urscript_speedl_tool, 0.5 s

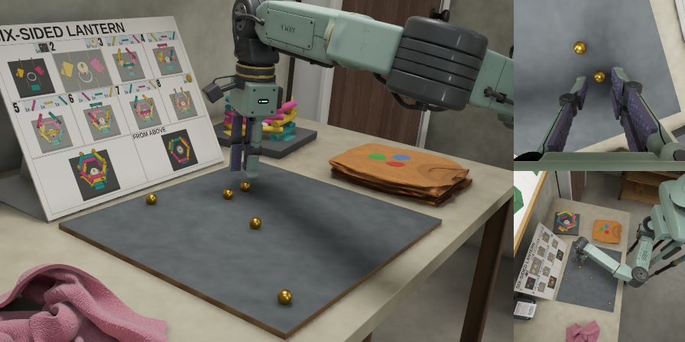R 14 356 1046, 0 100 0, -39 0 92, 32. Base. Camera 415, 3 33 94, 100 -8 0

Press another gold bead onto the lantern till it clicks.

speedl(in_tool([-0.001, -0.002, 0.040, 0.00, 0.00, 0.00]), a=5)
rq_move(209)
set_base([0.000, 0.000, 0.000])
